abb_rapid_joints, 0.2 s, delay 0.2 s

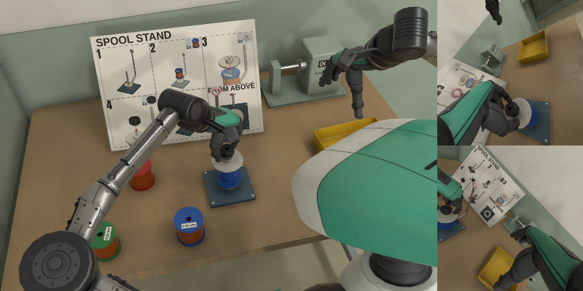R joints 113 48 -46 120 79 -116 61, 471 -160 251, 0 0 -100, 100 0 0, 96, tips 15 -12 123, 21 106 124, 4 106 125, -13 107 122, -28 104 102. L joints 133 49 -97 105 112 -60 -9, 540 71 132, 1 1 -100, -45 89 0, 23, tips 14 -21 124, 15 -73 125, 6 -44 74, -10 -40 66, -21 -39 59. Torso joints 104. Base. Camera -39 310 795, 65 -25 -72, -40 -91 -5
T_ROB_R: MoveAbsJ [113.0,47.7,-46.3,119.8,78.8,-115.7,61.2], vmax, fine, tool0;
T_ROB_R: g_MoveTo 96.0;
T_ROB_R: Set_thumb [14.9,-12.0,123.1];
T_ROB_R: Set_index [21.1,105.6,124.2];
T_ROB_R: Set_middle [3.9,106.3,125.3];
T_ROB_R: Set_ring [-12.6,106.7,121.6];
T_ROB_R: Set_little [-28.2,104.3,102.2];
T_ROB_L: MoveAbsJ [132.8,49.3,-97.4,105.1,112.3,-59.7,-8.8], vmax, fine, tool0;
T_ROB_L: g_MoveTo 23.0;
T_ROB_L: Set_thumb [14.4,-20.5,124.4];
T_ROB_L: Set_index [15.1,-73.3,125.4];
T_ROB_L: Set_middle [5.9,-43.8,74.1];
T_ROB_L: Set_ring [-9.8,-40.1,66.1];
T_ROB_L: Set_little [-21.0,-38.9,59.4];
Set_torso [104.0];
Set_base [0.0,0.0,0.0];

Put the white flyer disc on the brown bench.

T_ROB_L: MoveAbsJ [132.7,49.2,-97.2,105.0,112.6,-59.8,-9.3], vmax, fine, tool0;
T_ROB_L: g_MoveTo 15.8;
T_ROB_L: Set_thumb [15.4,-25.5,124.4];
T_ROB_L: Set_index [15.1,-68.3,125.5];
T_ROB_L: Set_middle [5.8,-43.2,73.7];
T_ROB_L: Set_ring [-9.9,-40.1,66.0];
T_ROB_L: Set_little [-20.6,-38.9,59.5];
